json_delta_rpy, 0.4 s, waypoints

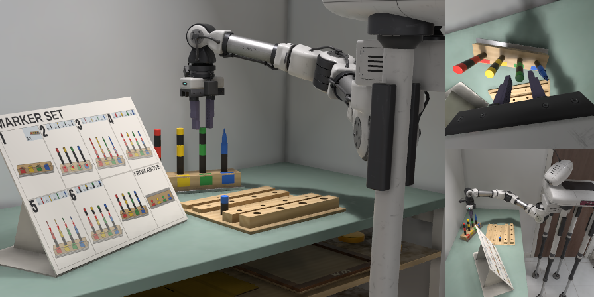R 858 -59 170, -2 1 -100, -1 -100 -1, 34. Base. Camera -597 1136 429, 74 -65 -17, -66 -76 1

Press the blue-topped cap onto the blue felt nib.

{"arm": {"position": {"x": -46.2, "y": 26.4, "z": 17.9}}}
